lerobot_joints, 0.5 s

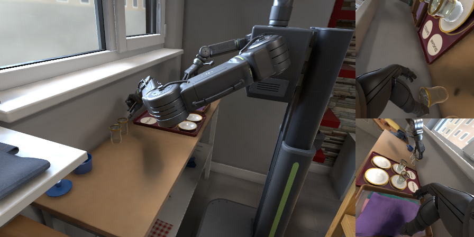R joints 76 85 -93 110 108 -44 -43, 436 -332 151, 0 0 -100, 57 82 0, 70, tips 13 -2 105, 20 80 106, 6 81 105, -8 34 55, -18 33 50. L joints 60 39 -81 100 28 -49 4, 591 103 108, 50 29 -82, -50 87 0, 64, tips 13 -1 105, 20 -78 105, 6 -78 105, -8 -34 55, -18 -32 50. Torso joints 745. Base. Camera 107 874 514, 28 -86 -43, -94 -34 5
{"right_j1.pos": 76.3, "right_j2.pos": 85.0, "right_j3.pos": -93.3, "right_j4.pos": 109.7, "right_j5.pos": 108.1, "right_j6.pos": -43.8, "right_j7.pos": -42.8, "right_grip.pos": 87, "right_thumb_x.pos": 12.6, "right_thumb_y.pos": -1.9, "right_thumb_z.pos": 104.7, "right_index_x.pos": 20.2, "right_index_y.pos": 80.2, "right_index_z.pos": 105.6, "right_middle_x.pos": 5.7, "right_middle_y.pos": 80.7, "right_middle_z.pos": 105.1, "right_ring_x.pos": -7.9, "right_ring_y.pos": 33.8, "right_ring_z.pos": 55.3, "right_little_x.pos": -17.7, "right_little_y.pos": 32.5, "right_little_z.pos": 49.9, "left_j1.pos": 60.4, "left_j2.pos": 38.8, "left_j3.pos": -80.7, "left_j4.pos": 99.7, "left_j5.pos": 28.0, "left_j6.pos": -48.5, "left_j7.pos": 4.4, "left_grip.pos": 80, "left_thumb_x.pos": 12.6, "left_thumb_y.pos": -0.7, "left_thumb_z.pos": 104.6, "left_index_x.pos": 19.8, "left_index_y.pos": -78.0, "left_index_z.pos": 105.4, "left_middle_x.pos": 5.6, "left_middle_y.pos": -77.5, "left_middle_z.pos": 105.3, "left_ring_x.pos": -8.3, "left_ring_y.pos": -33.7, "left_ring_z.pos": 55.2, "left_little_x.pos": -17.7, "left_little_y.pos": -32.3, "left_little_z.pos": 49.8, "t1.pos": 744.9, "forward.pos": 0.0, "left.pos": 0.0, "turn_left.pos": 0.0}

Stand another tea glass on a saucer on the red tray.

{"right_j1.pos": 76.3, "right_j2.pos": 85.0, "right_j3.pos": -93.3, "right_j4.pos": 109.7, "right_j5.pos": 108.2, "right_j6.pos": -43.8, "right_j7.pos": -42.8, "right_grip.pos": 86, "right_thumb_x.pos": 12.7, "right_thumb_y.pos": -1.9, "right_thumb_z.pos": 104.7, "right_index_x.pos": 20.2, "right_index_y.pos": 80.3, "right_index_z.pos": 105.6, "right_middle_x.pos": 5.6, "right_middle_y.pos": 80.1, "right_middle_z.pos": 105.1, "right_ring_x.pos": -7.9, "right_ring_y.pos": 33.8, "right_ring_z.pos": 55.4, "right_little_x.pos": -17.6, "right_little_y.pos": 32.5, "right_little_z.pos": 49.9, "left_j1.pos": 59.6, "left_j2.pos": 38.2, "left_j3.pos": -81.0, "left_j4.pos": 96.7, "left_j5.pos": 27.7, "left_j6.pos": -45.9, "left_j7.pos": 3.6, "left_grip.pos": 80, "left_thumb_x.pos": 12.6, "left_thumb_y.pos": -0.6, "left_thumb_z.pos": 104.6, "left_index_x.pos": 19.8, "left_index_y.pos": -77.3, "left_index_z.pos": 105.4, "left_middle_x.pos": 5.6, "left_middle_y.pos": -77.7, "left_middle_z.pos": 105.4, "left_ring_x.pos": -8.4, "left_ring_y.pos": -33.6, "left_ring_z.pos": 55.2, "left_little_x.pos": -17.9, "left_little_y.pos": -33.0, "left_little_z.pos": 49.2, "t1.pos": 744.9, "forward.pos": 0.0, "left.pos": -0.1, "turn_left.pos": 0.0}
